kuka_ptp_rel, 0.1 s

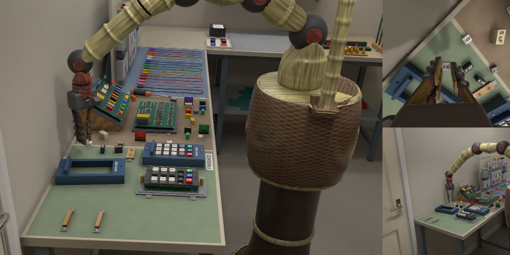R joints -12 58 19 54 0 48 45, 781 159 78, 1 0 -100, -55 -84 -1, 17. Torso joints 383. Base. Camera 284 1449 797, 8 -89 -44, -99 -11 5

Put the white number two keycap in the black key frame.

PTP_REL {A1 -1.27, A2 -3.62, A3 2.19, A4 4.06, A5 0.16, A6 -3.15, A7 5.40}
GRIP(7.6)
